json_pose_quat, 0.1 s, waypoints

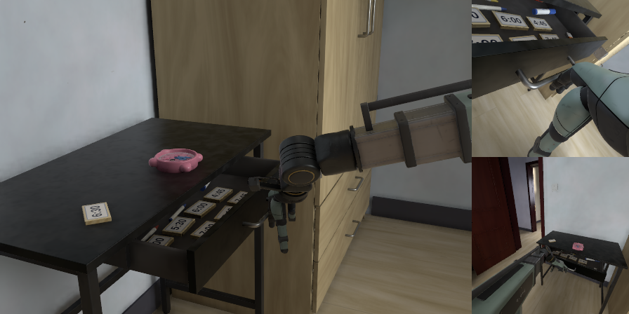R 421 416 14, 0 1 -100, 96 -27 0, 96, tips 15 -12 123, 23 103 125, 6 106 126, -10 40 66. Camera -449 830 521, 89 -33 -33, -35 -94 -2
{"arm": {"position": [0.421, 0.416, 0.014], "rotation": [0.002, -0.797, -0.605, -0.001], "gripper": 0.096, "thumb": [0.015, -0.012, 0.123], "index": [0.023, 0.103, 0.125], "middle": [0.006, 0.106, 0.126], "ring": [-0.010, 0.040, 0.066]}}

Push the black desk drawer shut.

{"arm": {"position": [0.447, 0.440, 0.014], "rotation": [0.002, -0.795, -0.607, -0.002], "thumb": [0.015, -0.012, 0.124], "index": [0.026, 0.110, 0.122], "middle": [0.006, 0.105, 0.126], "ring": [-0.010, 0.040, 0.065]}}
